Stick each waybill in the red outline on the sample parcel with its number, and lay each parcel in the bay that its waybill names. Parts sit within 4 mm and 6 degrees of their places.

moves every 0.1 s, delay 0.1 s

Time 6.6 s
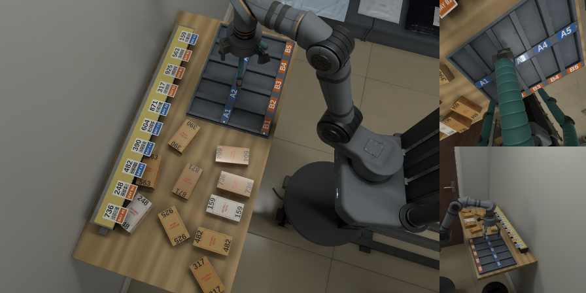C570 R515745406500600500511500599128e563670372

R500514500e500520501
R500509500e500514501
R500505500e500506500
hold
R500501500
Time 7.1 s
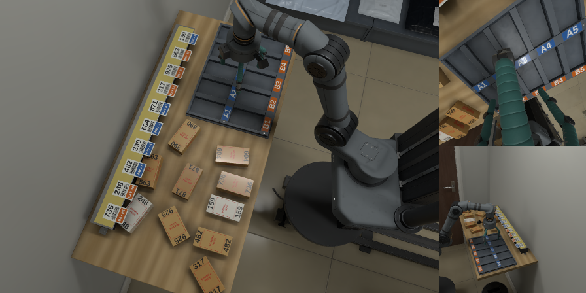C570 R515749406500600500511500599128e563676372

hold
hold
R496501505497507501460
R492501511494514501460
R491502514492516502460
R491502512492516502460
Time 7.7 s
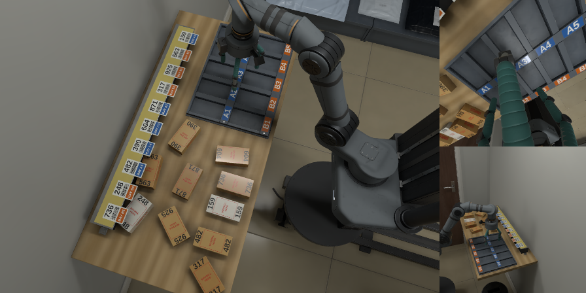C570 R512750409498600493527508596113e560680378

R492500511492517503460
R491500512493517504460
R491501512493517504460
R491501512493517504460
R490501512494516505460
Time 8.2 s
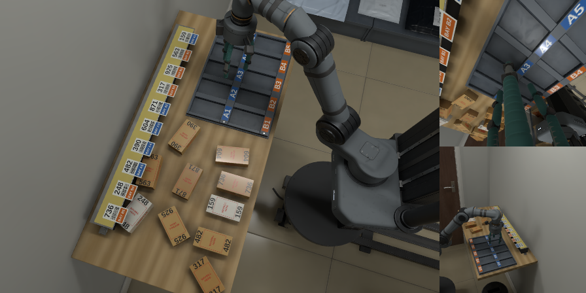C570 R507750415488597481554523581068e558686388

R490500512494516505460
R490500512494517506467
R491500513495517506500
R491501512495516506500
R490501512495517507500
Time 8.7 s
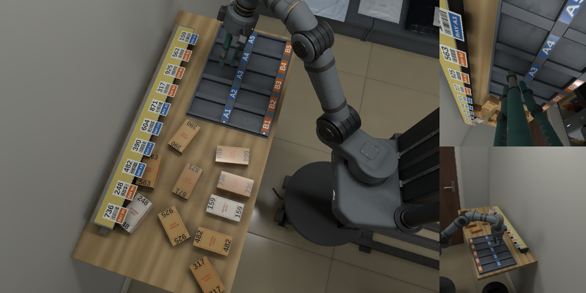C570 R502750422472593477573536558026e560688394

R490500513496517507500
R491499513497517507500
R491500513497517507500
R490500513497517508500
R490500513498517508500
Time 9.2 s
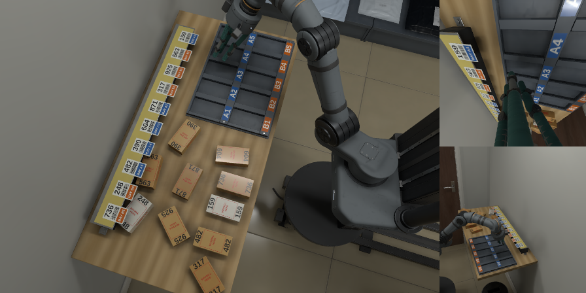C570 R498750428455587481581548533026e563686393

R490500513498516508500
R491500513499516508500
R491500514499517508500
R490500514500517508500
R489500515500517508500
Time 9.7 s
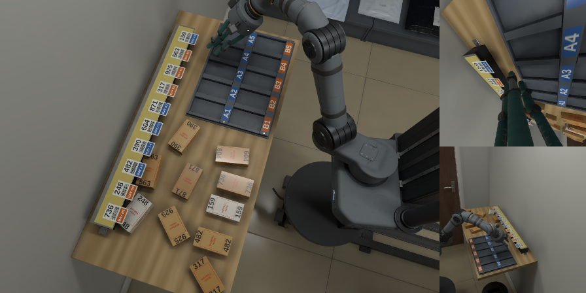C570 R492750436438578497578562504026e566683388

R489501514501517507500
R490502513501517507500
R489503512502516508500
R489504512502516508500
R487507512502512505500
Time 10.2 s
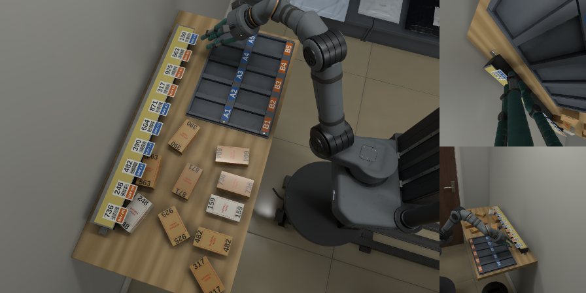C570 R486752444429568518566573482026e564682380

R486510510501506502500
R490507506
R496503502
hold
hold
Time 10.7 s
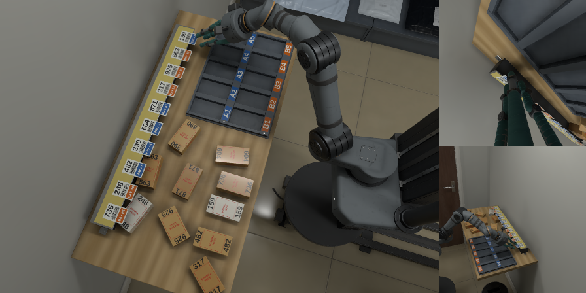C570 R482754446429567523564574479026e561684381

hold
R495503501
R489506501
R486505502
R486501502
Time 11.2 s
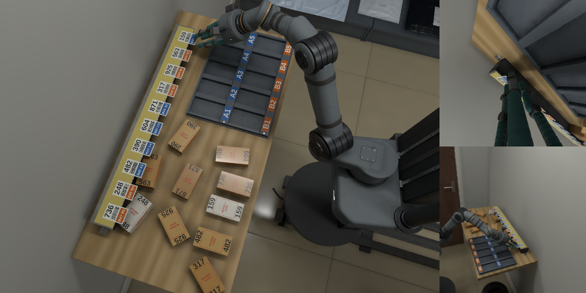C570 R478756447429567522564574479026e559686383

R490495503
R493492502
hold
R499498501
hold
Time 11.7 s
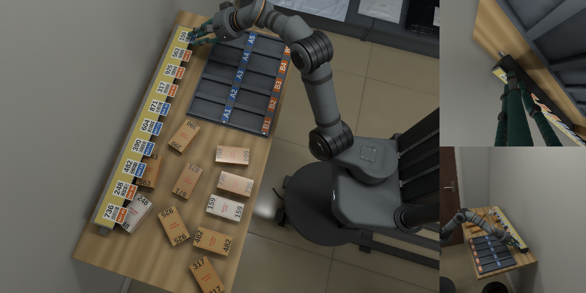C570 R475754448429567522564574479026e558687384

hold
hold
hold
R500500499
R499500499
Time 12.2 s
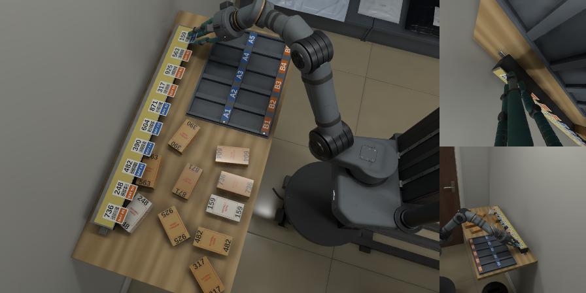C570 R475754448429567522564574479026e558687383

hold
hold
hold
R500500500500500500474
hold
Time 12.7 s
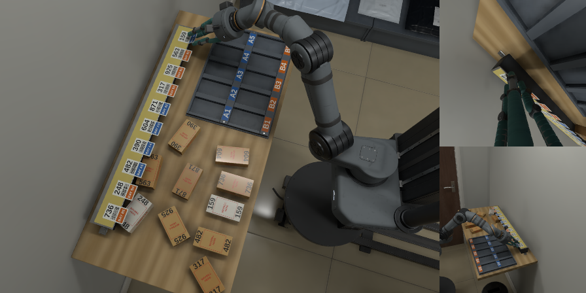C570 R475754448429567523564574480025e558687383

hold
hold
hold
hold
hold
